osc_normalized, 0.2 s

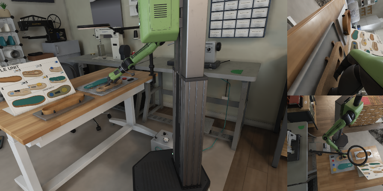R 357 -450 25, 42 -49 -76, 78 63 2, 14, tips 15 27 125, 15 68 126, 6 44 74, -10 40 66. Base. Camera 192 920 464, -6 -92 -38, -99 9 -7

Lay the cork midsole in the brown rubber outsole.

[0.000, 0.000, 0.000, 0.000, 0.000, 0.000, 0.85, 0.000, 0.011, 0.000, 0.000, -0.022, -0.003, 0.000, 0.000, 0.000, 0.000, 0.000, 0.000, 0.000, 0.000, 0.000]
